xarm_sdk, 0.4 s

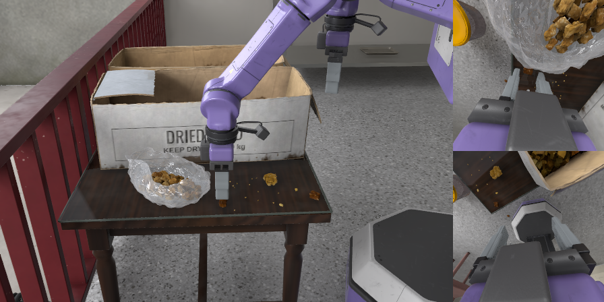R 358 29 719, 0 0 -100, 0 -100 0, 94. L 569 264 524, 0 0 -100, 26 -97 0, 37. Camera 338 1041 1027, 24 -86 -45, -96 -27 -1
right.set_servo_cartesian([358.0, 28.8, 718.6, 180.0, 0.0, 0.0])
right.set_gripper_position(850)
left.set_servo_cartesian([568.9, 263.6, 523.6, -179.8, 0.0, 15.0])
left.set_gripper_position(332)

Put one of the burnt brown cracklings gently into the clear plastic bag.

right.set_servo_cartesian([357.9, 28.8, 718.6, 180.0, 0.0, 0.0])
left.set_servo_cartesian([568.8, 263.6, 497.1, -180.1, -0.5, 14.1])
